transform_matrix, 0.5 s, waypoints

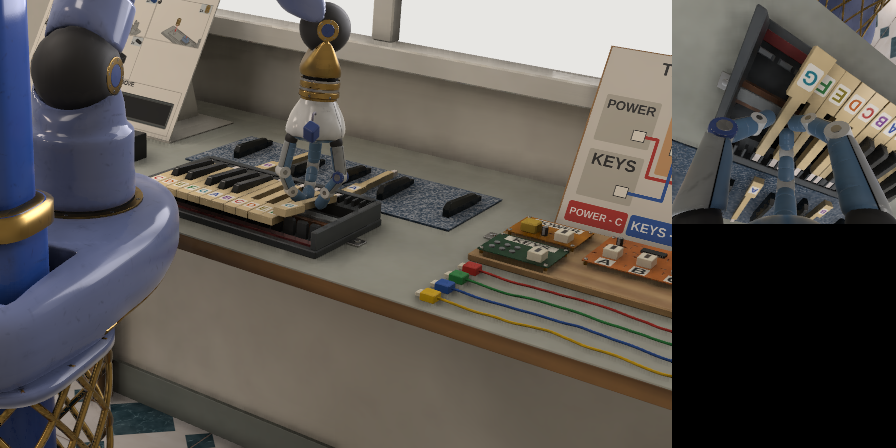R 349 -212 53, -11 1 -99, 25 97 -2, 14, tips 0 -20 147, 9 9 144, -9 9 144. Base. Camera -1140 -750 611, 89 29 -35, 33 -94 5
matrix: -0.962 0.252 -0.109 0.349 0.252 0.968 0.009 -0.212 0.107 -0.019 -0.994 0.053; gripper: 0.014; thumb: 0.000 -0.020 0.147; index: 0.009 0.009 0.144; middle: -0.009 0.009 0.144
base: 0.000 0.000 0.000

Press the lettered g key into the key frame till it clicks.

matrix: -0.962 0.252 -0.108 0.337 0.253 0.968 0.009 -0.221 0.107 -0.019 -0.994 0.070; gripper: 0.027; thumb: 0.000 -0.023 0.147; index: 0.019 0.011 0.147; middle: -0.019 0.011 0.146
